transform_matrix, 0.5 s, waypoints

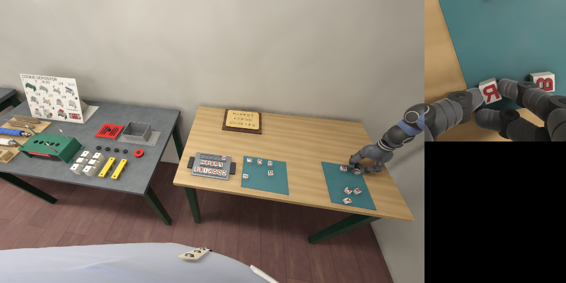R 814 -520 27, 0 1 -100, 16 99 1, 3, tips 0 -25 177, 15 11 177, -15 -11 160. Base. Camera 130 18 798, 60 22 -77, 34 -94 -1
matrix: -0.987 0.161 -0.005 0.814 0.161 0.987 0.010 -0.520 0.006 0.010 -1.000 0.027; gripper: 0.003; thumb: 0.000 -0.025 0.177; index: 0.015 0.011 0.177; middle: -0.015 -0.011 0.160
base: 0.000 0.000 0.000

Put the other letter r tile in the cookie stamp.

matrix: -0.990 0.139 -0.006 0.813 0.139 0.990 0.013 -0.513 0.008 0.012 -1.000 0.052; gripper: 0.000; thumb: 0.000 -0.022 0.177; index: 0.015 0.007 0.175
